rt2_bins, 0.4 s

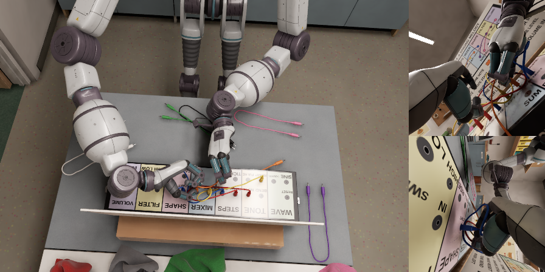R 734 -14 95, 38 77 -52, -86 50 12, 0, tips 24 45 133, 27 71 135, 9 54 92. L 711 70 136, 77 32 -55, -62 18 -76, 12, tips 24 -36 134, 26 -82 136, 9 -54 93. Base. Camera 1063 -10 1194, -43 0 -90, -5 100 3

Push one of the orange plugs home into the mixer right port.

0 128 128 128 128 128 128 255 128 130 127 128 125 127 128 128 127 128 128 128 128 128 128 229 128 128 128 128 128 128 128 128 128 128 128 128
